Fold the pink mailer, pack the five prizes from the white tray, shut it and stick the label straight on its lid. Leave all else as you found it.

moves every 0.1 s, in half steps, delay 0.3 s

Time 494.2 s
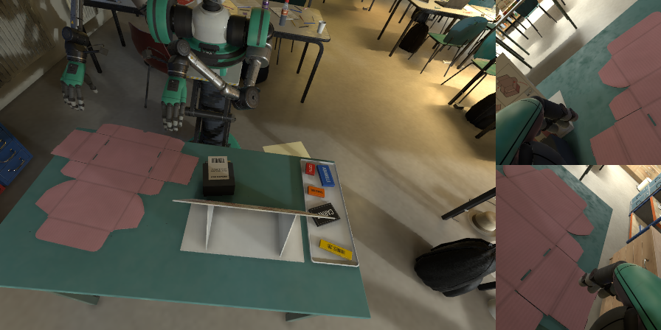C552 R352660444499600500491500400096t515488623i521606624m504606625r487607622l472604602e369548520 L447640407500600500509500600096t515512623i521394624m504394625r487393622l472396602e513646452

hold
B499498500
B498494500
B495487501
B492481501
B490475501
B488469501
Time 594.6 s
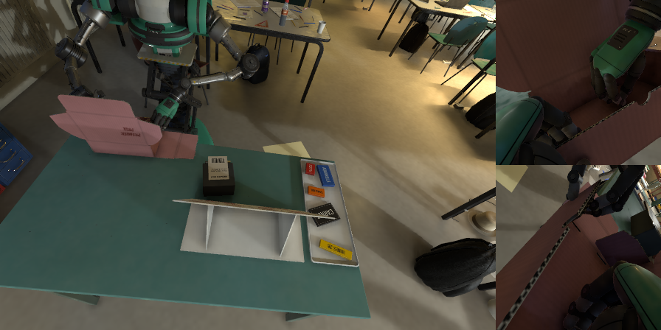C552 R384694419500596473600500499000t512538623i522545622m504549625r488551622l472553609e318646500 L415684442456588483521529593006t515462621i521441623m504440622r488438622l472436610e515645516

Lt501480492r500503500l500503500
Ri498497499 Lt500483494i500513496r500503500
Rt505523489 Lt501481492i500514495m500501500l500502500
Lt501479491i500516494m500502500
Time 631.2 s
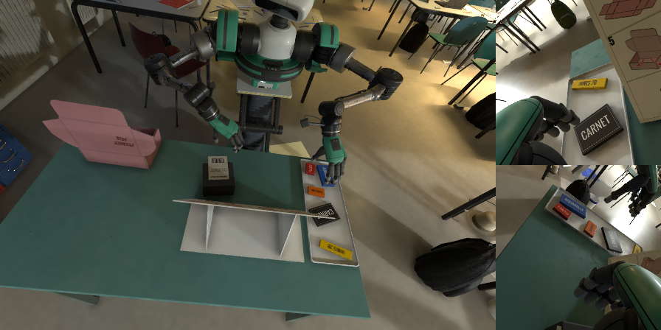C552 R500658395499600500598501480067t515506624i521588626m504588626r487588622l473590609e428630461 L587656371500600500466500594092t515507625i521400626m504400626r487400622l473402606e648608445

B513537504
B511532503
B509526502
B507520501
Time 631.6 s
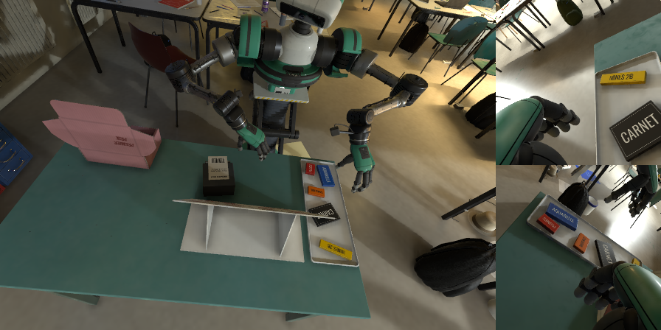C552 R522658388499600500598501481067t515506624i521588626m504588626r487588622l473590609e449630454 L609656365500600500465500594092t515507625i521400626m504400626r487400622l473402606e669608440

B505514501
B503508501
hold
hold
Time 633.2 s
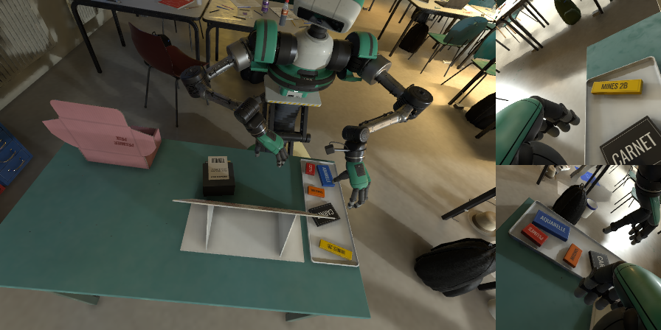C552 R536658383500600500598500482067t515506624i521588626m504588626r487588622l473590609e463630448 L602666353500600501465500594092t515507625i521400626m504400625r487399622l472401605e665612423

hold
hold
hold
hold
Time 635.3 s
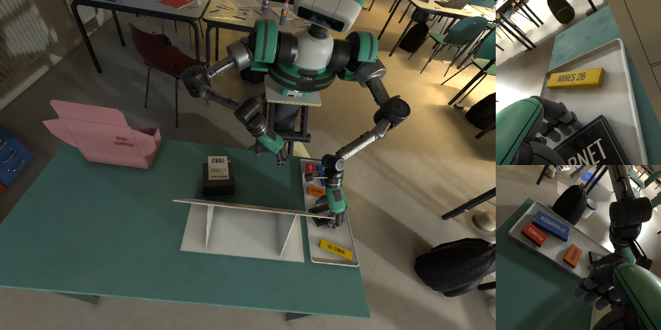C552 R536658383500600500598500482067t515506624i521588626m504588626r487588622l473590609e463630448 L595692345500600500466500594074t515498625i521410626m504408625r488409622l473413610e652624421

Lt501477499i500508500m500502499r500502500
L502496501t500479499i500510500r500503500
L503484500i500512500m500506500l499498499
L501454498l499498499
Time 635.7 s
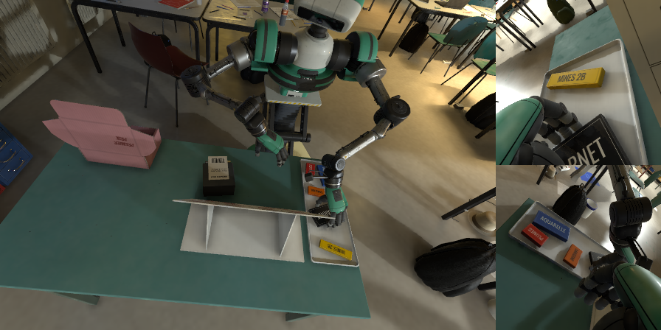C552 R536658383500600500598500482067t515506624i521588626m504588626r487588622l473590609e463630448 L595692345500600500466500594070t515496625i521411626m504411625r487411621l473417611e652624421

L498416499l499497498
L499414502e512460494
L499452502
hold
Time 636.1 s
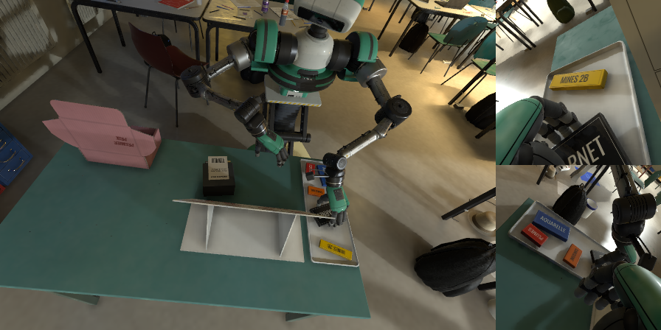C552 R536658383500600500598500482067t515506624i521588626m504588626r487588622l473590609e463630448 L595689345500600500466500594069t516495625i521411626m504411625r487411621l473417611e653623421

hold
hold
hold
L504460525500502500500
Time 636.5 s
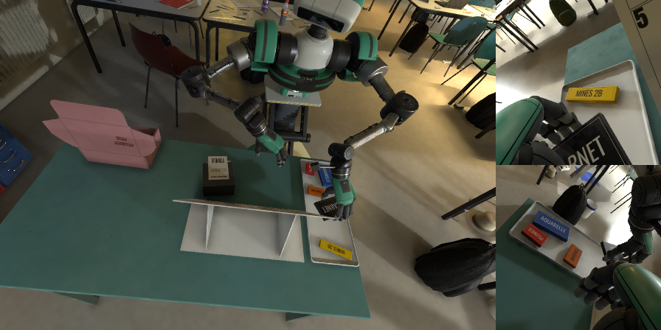C552 R536658383500600500598500482067t515506624i521588626m504588626r487588622l473590609e463630448 L595677345500600500466500594069t516495625i521411626m504411625r487411621l473417611e655617420

L510428547500504500500
L527426554500514500500t498480499r501504500l499497498
R508500503 L545450550500524500500
R542506511500496500500 L562470548500532500500e590480550
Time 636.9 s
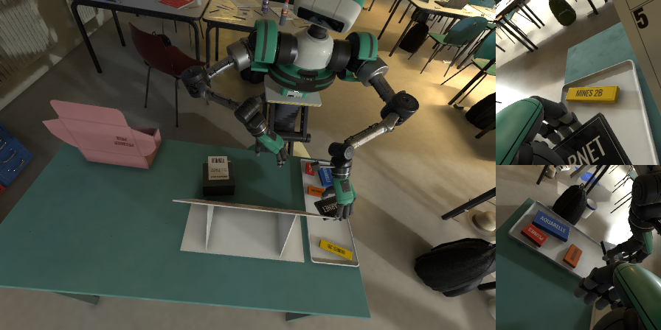C552 R536658383500600500598500482067t515506624i521588626m504588626r487588622l473590609e463630448 L595675347500600500467500594069t516495625i521411626m504411625r487411621l473417611e657616420

R579512518500492500500 L570482543502538501500e591482562
R599514520500490500500 L574486544503540500500e589486572
R601514521500490500500 L575486543503540500500e581490576
R601514524498492499500 L574486544500540500500e575492584
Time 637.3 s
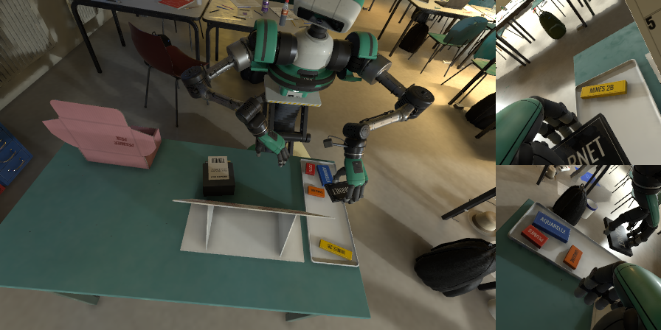C552 R539658384500600500598500483067t515506624i521588626m504588626r487588622l473590609e464631447 L603664357500600499481501598069t514495625i521411626m504411625r488411621l473417611e672612428

R598514525498492499500 L573488543500540500500e565490584
R600512523498490499500 L573486543500540500500
R600516523500490500500 L573488543502540501500
R601514521500490500500 L573486543502540501500t501480499l499497498
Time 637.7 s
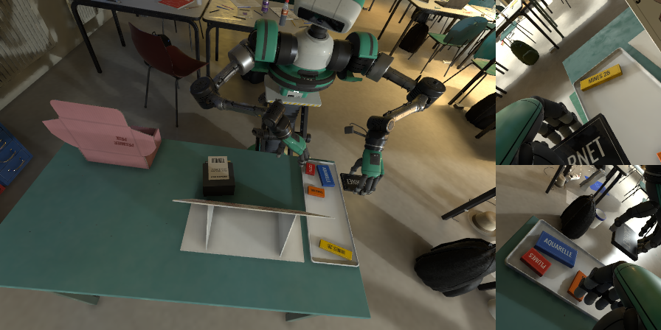C552 R560662388500600501599501489067t515506624i521588626m504588626r487588622l473590609e474636438 L619661366500600500510500600069t514495625i521411626m504411625r488411621l473417611e689609443

R600514523498492499500 L573486543502540501500
R600514523500492497500 L573488543502540501500
R598514522500492497500 L574488544502540501500
R588520515498492499500 L575486543502540501500
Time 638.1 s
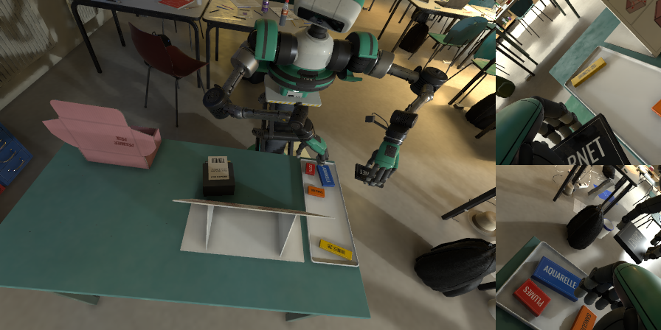C552 R581665393499600501600501497067t515506624i521588626m504588626r487588622l473590609e488640430 L634658375500600500538500592069t514495625i521411626m504411625r488411621l473417611e700607461

R571528505498492499500 L574488541503540500500
R543544485 L573488543501540498500
R518552469 L567488541500538500500
R502538474 L541490525502524501500
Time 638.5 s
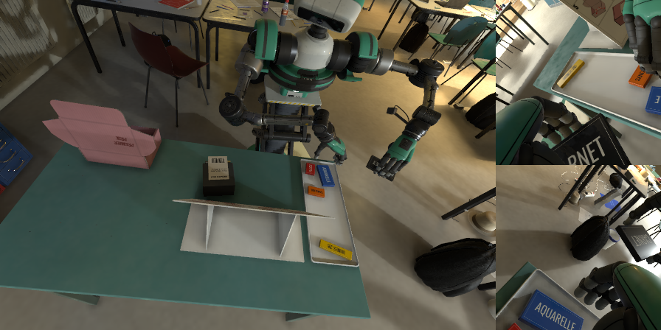C552 R601668397500600500600500503067t515506624i521588626m504588626r487588622l473590609e503643425 L649656384500600500563500578069t515495625i521411626m504411625r488411621l473417611e704606477

L516494509
R498502499500500500500
R497500500 L500500500
hold
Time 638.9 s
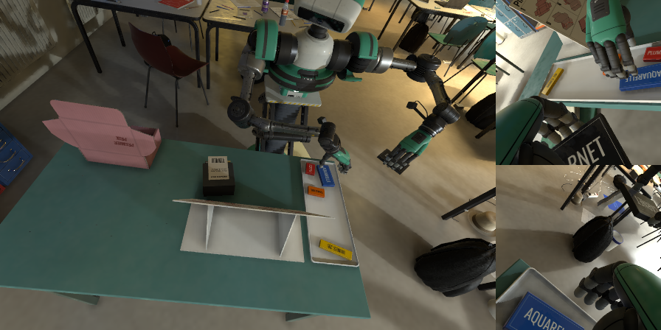C552 R607677393500600500600500505067t515506624i521588626m504588626r487588622l473590609e509645424 L662654392500600499580501560069t515495625i521411626m504411625r488411621l473417611e705605485

L500500500500500500500
R490514503500500507500
R474540506499500519500
R469556505498500523500
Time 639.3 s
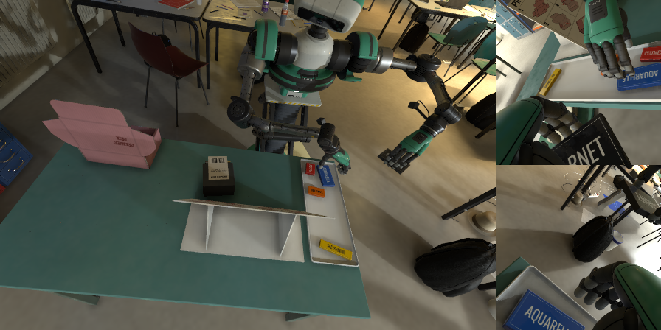C552 R607677393500600500600500505067t515506624i521588626m504588626r487588622l473590609e509645425 L662654392500600500580500560069t515495625i521411626m504411625r488411621l473417611e705605484

R478554504498500516500
R489542502500500507500
R496532502
R494524498
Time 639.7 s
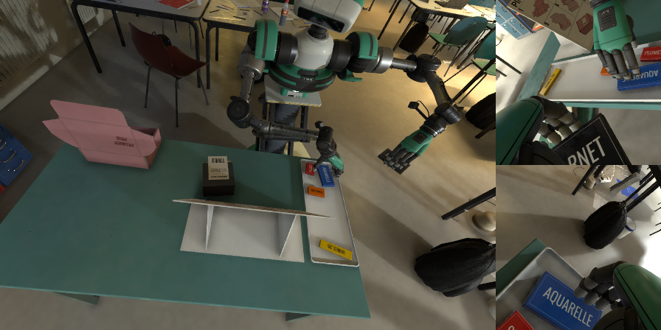C552 R602686393488599499599512505067t515506624i521588626m504588626r487588622l473590609e509645425 L662654392500600500580500560069t515495625i521411626m504411625r488411621l473417611e705605484

R484524491
R476522485i500502500m500502500
R472520484m500501500
R475512484 L500500497
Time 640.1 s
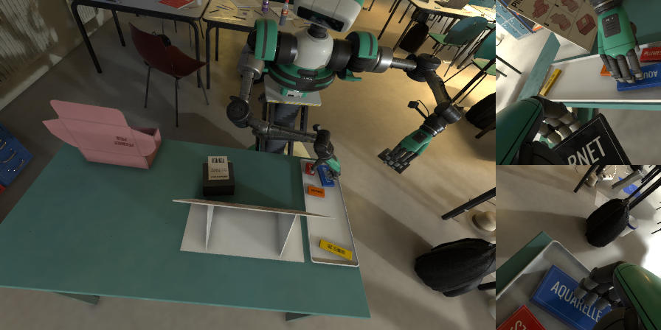C552 R601689394489599499599511505066t515506624i521587625m504587625r487588622l473590609e508647426 L662653392500600500580500560069t515495625i521411626m504411625r488411621l473417611e705605484

R483498490i498495501m500499501
R499482494499502504500t500499500i498496501m500500501r500502500l500501500e503484490
R521468495499502494500i499497501
R537458497501500486500t500497500i500502500m500502500r500503500l500502499
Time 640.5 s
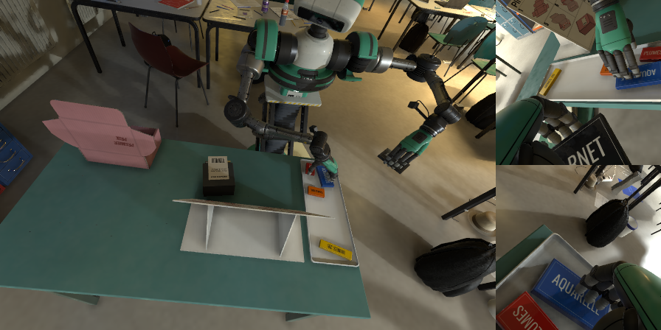C552 R598689391489599500599511505070t515506624i522592625m504589625r487588622l473590609e506647426 L662654392500600500580500560069t515495625i521411626m504411625r488411621l473417611e705605484

R542460501501500481500
R533468499501500486500
R516486499500500493500i501501500
hold
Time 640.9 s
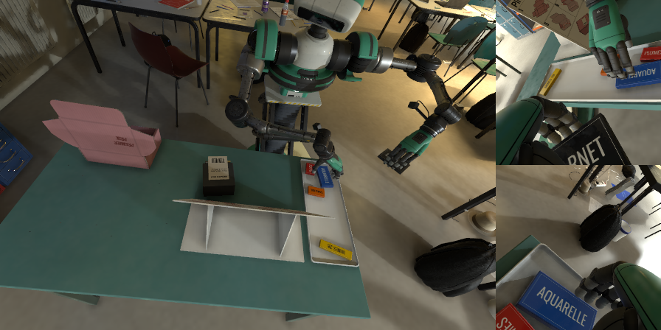C552 R602683390495600500600505505071t515504624i520589626m504590625r487591622l473591609e507645425 L662654392500600500580500560069t515495625i521411626m504411625r488411621l473417611e705605484

hold
hold
R477518508499500514500 Lm501506499r499504501l499497498
R458538514498500526500
R463546510499500522500
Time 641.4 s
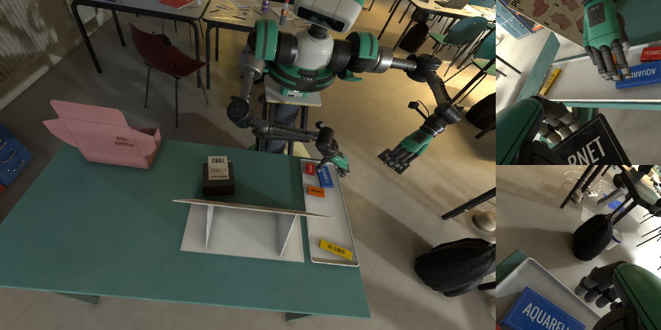C552 R606680390500600500600500505073t514503624i521591626m504591625r487591622l473589609e509645425 L662654392500600500580500560069t515495625i521411626m504411625r488411621l473417611e705605484

R481542506500500510500 Lr500503500
R493534502499500504500
R497524500
R488524493
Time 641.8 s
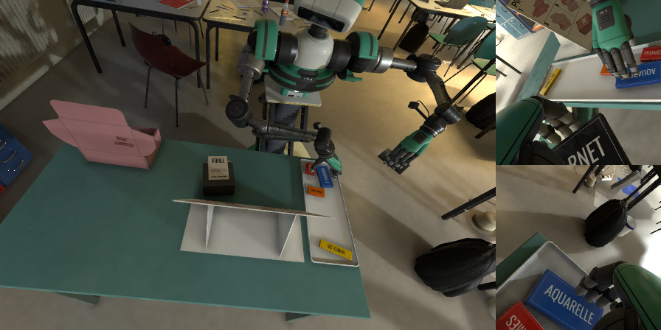C552 R599686392488599500599512505073t515503624i521591626m504591625r487591622l473589609e507645425 L662654392500600500580500560069t515495625i521411626m505411625r487411622l473417611e705605484

R478520489
R479508487i499500500
R489492492501502506500
R511476495501502498500m499498501
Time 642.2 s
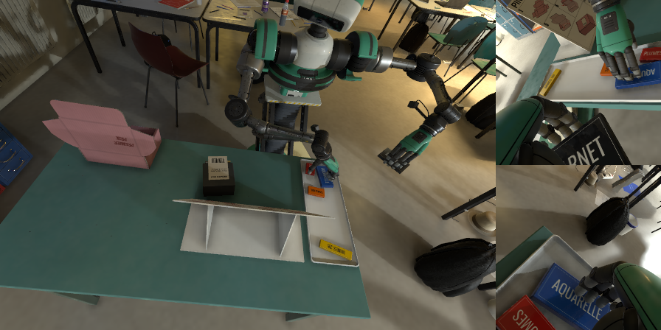C552 R598689392489599499599511505073t515503624i522591625m504591625r487591622l473589609e506646426 L662653392500600500580500560069t515495625i521411626m505411625r487411622l473417611e705605484

R534462498501500488500
R544458497500500483500
R543462499500500483500
R526478499500500490500
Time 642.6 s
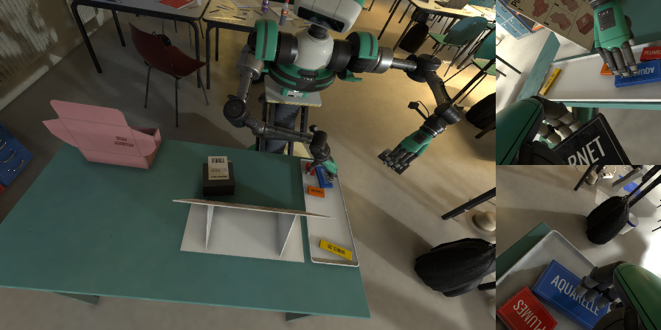C552 R597687391489599500599511504074t514503624i521591625m504591625r487591622l473589609e506645426 L662654392500600500580500560069t515495625i521411626m505411625r487411622l473417611e705605484

R510492500
hold
hold
R505526511t501503500i500497500m500497500r500498500l499502500
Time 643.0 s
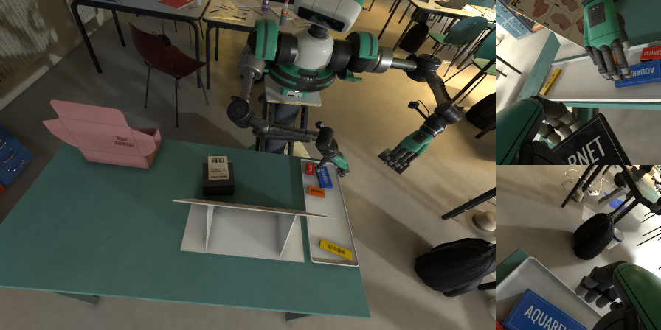C552 R606680390499600500600501505074t514503624i521591625m504591626r487591622l473589609e509645425 L662654392500600500580500560069t515495625i521411626m505411625r487411622l473417611e705605484

R509552519t501505500i500498500m500499499r500497500l499501500
R509562519500502500500t500502500m500498500r500499500
R505554511t500505500i500497500m500498500r500499500
R501544506t500499500i500499500m500499500r500499500
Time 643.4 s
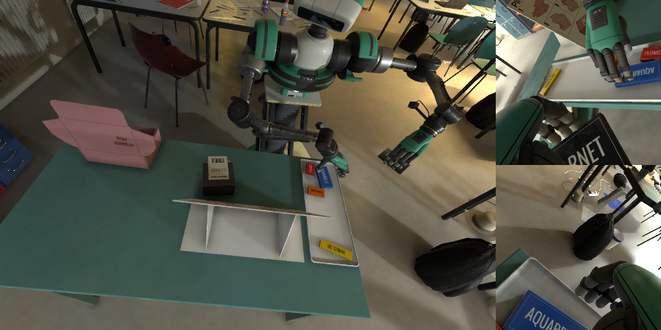C552 R606684392499600500600501505071t515504624i521589625m504590626r487591622l473590609e509646425 L662654392500600500580500560069t515495625i521411626m505411625r487411622l473417611e705605484

R499534502t500499500
R500518500
Rt500504500i500497500m500497500r500498500l500498500
Rt500510500i501492500m500492500r500492500l500492500
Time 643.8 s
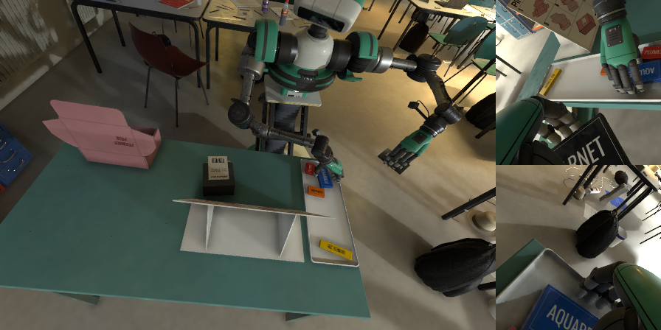C552 R608694394500600500600500504066t515507624i521587625m504587625r487589622l473590609e510650429 L662654392500600500580500560069t515495625i521411626m505411625r487411622l473416611e705605484

Rt500513500i501488500m500488500r500488500l500489500
Ri500488500m500488500r500488500l500489500
Rt500513500i500488500m500496500r500495500l500495500
Rt500502500i499500500m500501500r500497500l500498500
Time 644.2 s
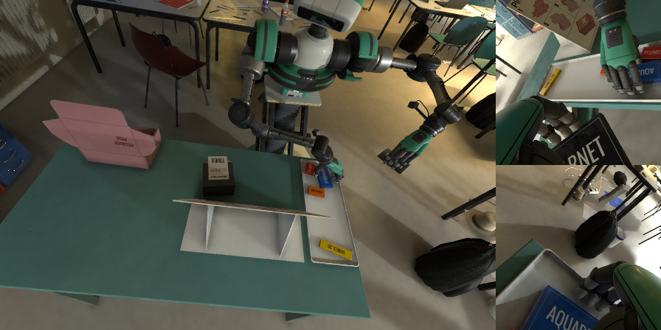C552 R608694394500600500600500504063t515506624i521586625m504583625r487583622l473584609e510651429 L662654392500600500580500560069t515495625i521411626m505411625r487411622l473416611e705605484

Rt501510500i500498500m500499500
Rt501517498i500495499m500496499r500497499
R496514499t501522498i500491499m500495499r500496499
R496504499e494496498
R497488500t501523497i500490499m501492499l500497500e492492494
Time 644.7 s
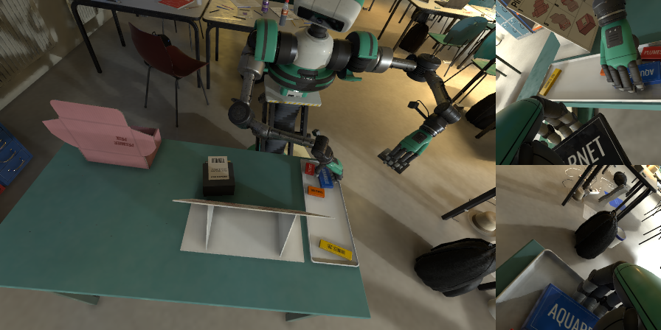C552 R608693394500600500600500504054t515509624i521579625m504577625r487576622l473576609e510651429 L662654392500600500580500560069t515495625i521411626m505411625r487411622l473416611e705605484

R497446500m501491499e492480487 Li499511500m499506499r501503500l499498499
R500410500
R500428500
R500472503
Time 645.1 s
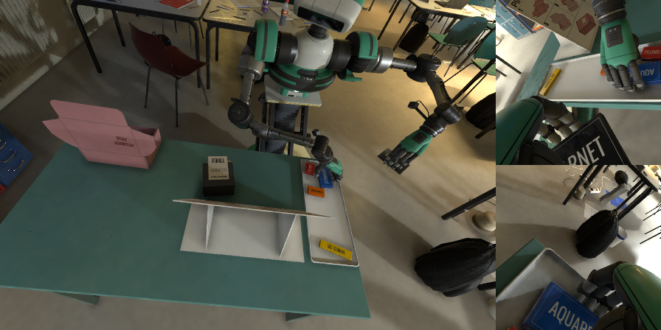C552 R607693394499600500600501504050t516513624i521578625m504577625r487576622l473576609e510650428 L662654392500600500580500560069t515495625i521411626m505411625r487411622l473416611e705605484

Rt499521497r501496499
R500500500
hold
hold
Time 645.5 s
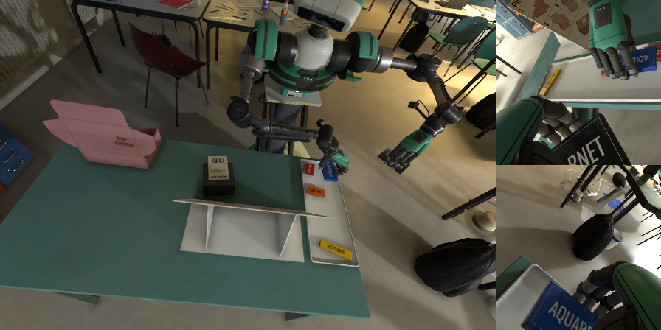C552 R607680394500600500600500504050t516512624i521577625m504577626r487576622l473574609e509646425 L662654392500600500580500560069t515495625i520411626m504411625r488411622l473417611e705605484

R463484493
R427468484
R406460479500502500500t498522497
R406460479500502500500
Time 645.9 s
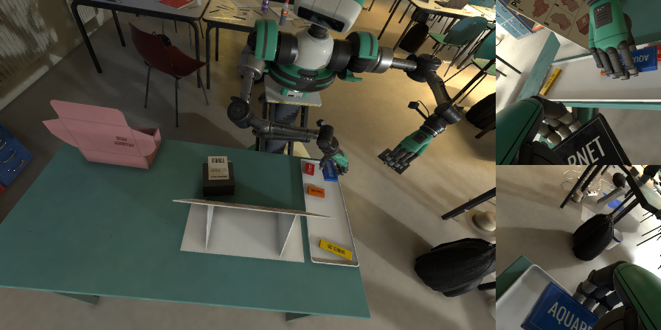C552 R607681394500600500600500504050t516512625i521577625m504576626r488576622l473574609e509646425 L662654392500600500580500560069t515495625i520411626m504411625r488411622l473417611e705605484

R406460479500502500500
R408460480500502500500
R408460480
R406460479502502501500
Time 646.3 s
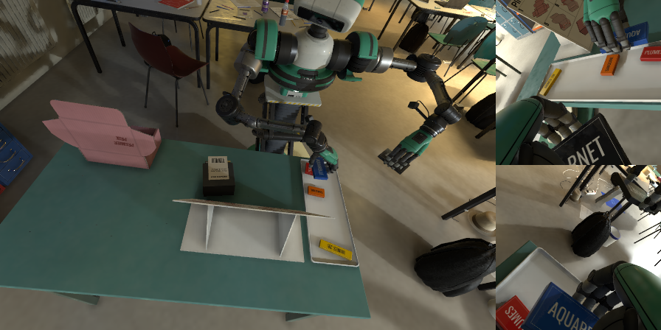C552 R591673390500600500600500503050t515512625i521577625m504576626r488576622l473574609e497643427 L662654392500600500580500560069t515495625i520411626m504411625r488411622l473417611e705605484

R406460479
R408460480500502503500e449470520
R409460478e451468519
R415462480500502500500
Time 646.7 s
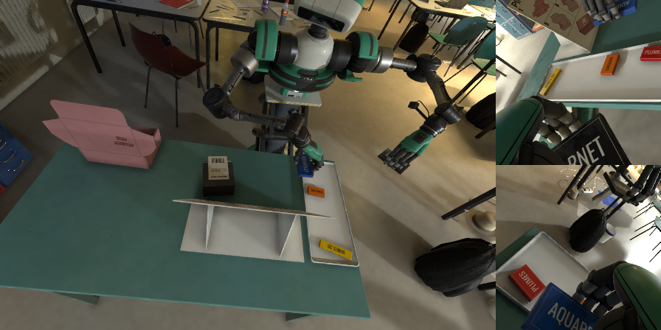C552 R572665386501600500600499501050t515512625i521577625m504576626r488576622l473574609e484639432 L662654392500600500580500560069t515495625i520411626m504411625r488411622l473417611e705605484

R447476488 Lt499480499l499497498
R481490496
R498498499
hold
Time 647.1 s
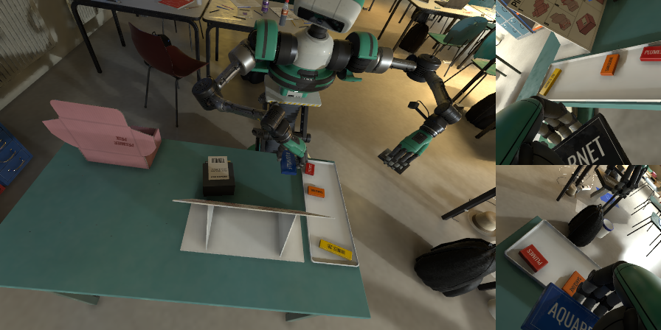C552 R553657381500600500600500500050t515512625i521577625m504576626r488576622l473574609e474633436 L662654392500600500580500560069t515495625i520411626m504411625r488411622l473417611e705605484

hold
hold
B500499500
B499496500
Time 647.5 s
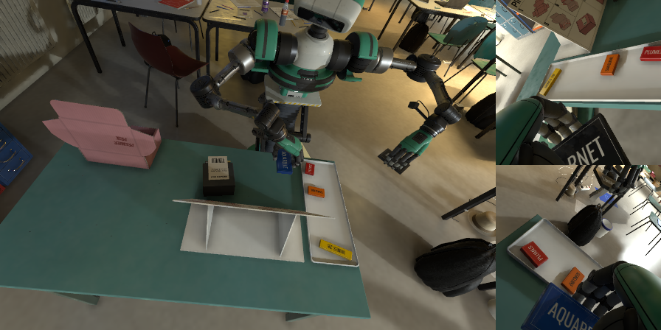C552 R551656381500600500600500500050t515512625i521577625m504576626r488576622l473574609e473633437 L662654392500600500580500560069t515495625i520411626m504411625r488411622l473417611e705605484

B498492499
B497487499
R496500502500502500500 B496483499
B495478499
B494474498
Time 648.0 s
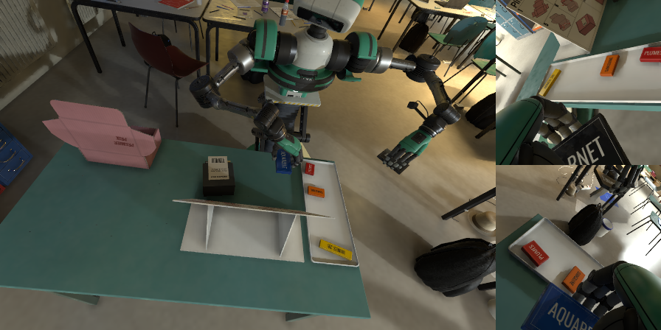C552 R550656381500600500600500500050t515512625i521577625m504576626r488576622l473574609e472633437 L661654392500600500580500560069t515495625i520411626m504411625r488411622l473417611e703605485

B492470498
B491467497
B491462497
B490459497
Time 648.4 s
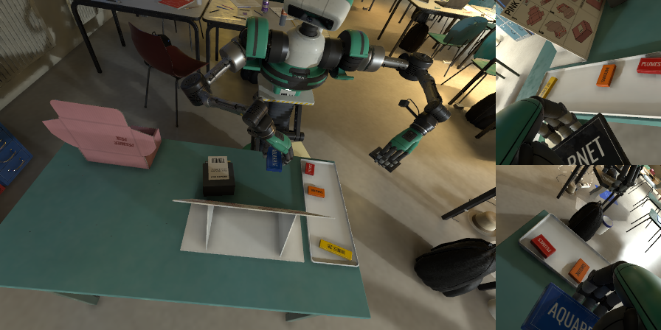C552 R540656383500600500600500498050t515512625i521577625m504576626r488576622l473574609e463633439 L651654393500600500581500559069t515495625i520411626m504411625r488411622l473417611e694605486

B489455497
R497498500 B488452496
B488449496
Rt499522496m500491497r500497500 B487447496
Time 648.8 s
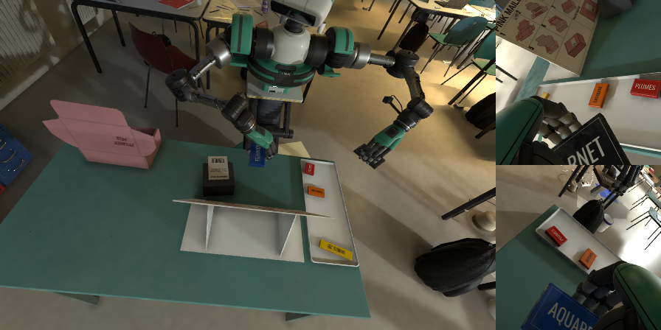C552 R524656387500600500600500498050t515512625i521577625m504576626r488576622l473574609e447633444 L635654396500600500581500559069t515495625i520411626m504411625r488411622l473417611e679605488

B486445496
B485443496
B485441496
B485439496
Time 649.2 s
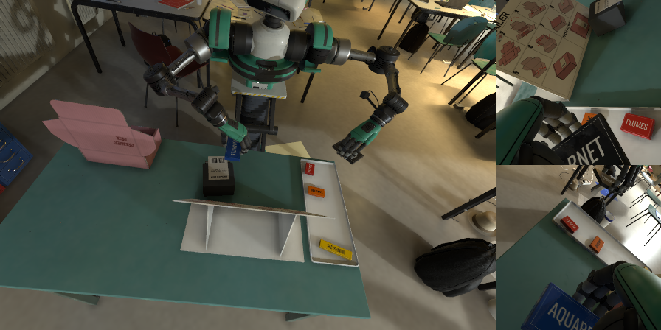C552 R501656392500600500600500496050t515512625i521577625m504576626r488576622l473574609e425633449 L613654400500600500582500558069t515495625i520411626m504411625r488411622l473417611e658605492

B485438496
B485437495
B485437495
B484437495
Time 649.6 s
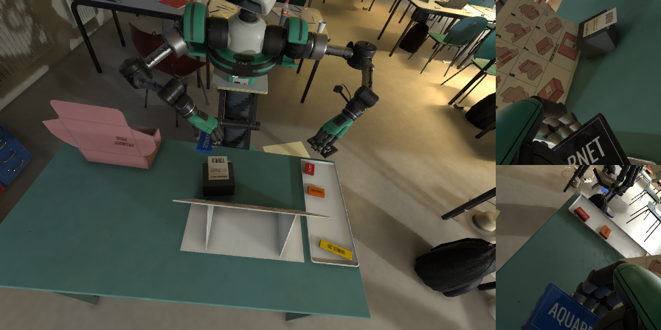C552 R475656398500600500600500495050t515512624i521577625m504576625r487576622l473574609e400633457 L587654405500600500582500557069t515495625i520411626m504411625r488411622l473417611e633605496

B484438496
B485438496
B485439496
B485440495
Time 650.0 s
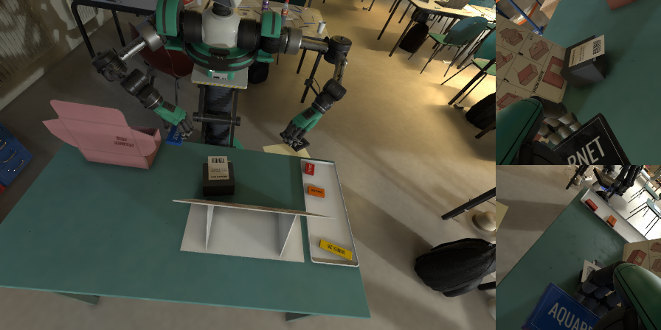C552 R447656405500600500600500494050t515512624i521577625m504576625r487576622l473574609e373633465 L559654411500600500583500556069t515495625i520411626m504411625r488411622l473417611e606605501

B485442495
B486443496
B487445496
B488448496
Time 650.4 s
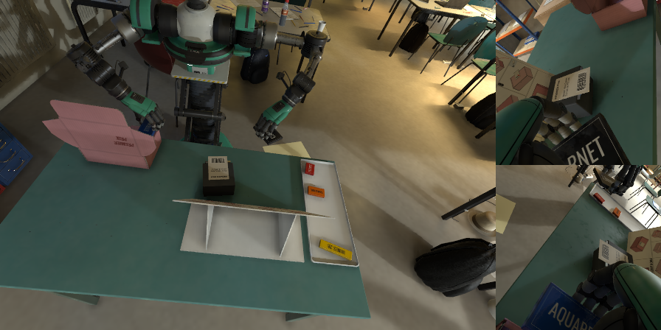C552 R420656413500600500600500493050t515512624i521577625m504576625r487576622l473574609e347633473 L532654417500600500584500554069t515495625i520411626m504411625r488411622l473416611e581605506

B488451496
Li500511500m501506500r499503500l500498498 B488454497
B489457497
B490460497
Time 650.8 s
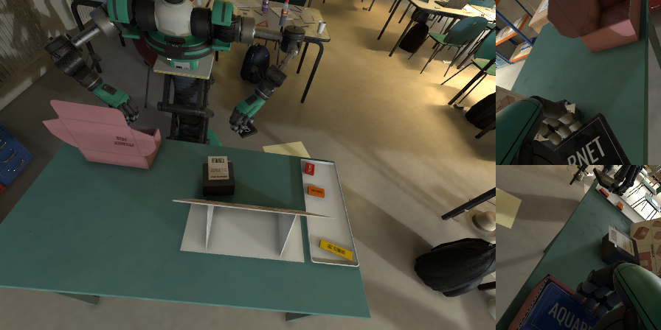C552 R399656419500600500600500492050t515512624i521577625m504576625r487576622l473574609e323633481 L511654422500600500584500554069t515495625i520411626m504411625r488411622l473416611e558605511

B491464497
B492468498
B494472498
B495476499
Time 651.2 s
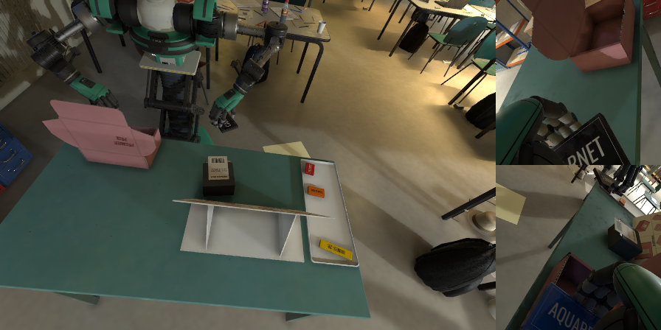C552 R377656425500600500600500490050t515512624i521577625m504576625r487576622l473574609e305633487 L489654427500600500585500553069t515495625i521411626m504411625r487411622l474418611e539605515

B495480499
B496485499
B497489499
B498494499
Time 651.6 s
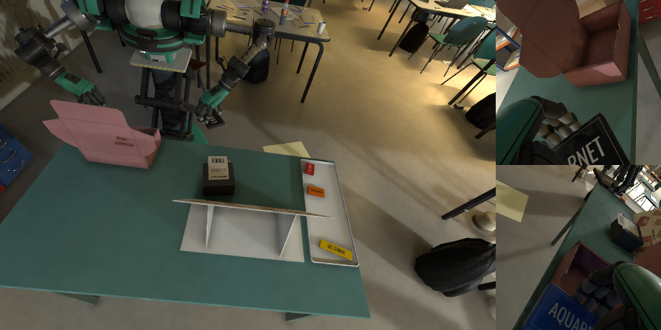C552 R364656429500600500599500490050t515512624i521577625m504576625r487576622l473574609e292633491 L476654430500600500585500552069t515495625i521411626m504411625r487411622l474418611e527605518

hold
hold
hold
hold
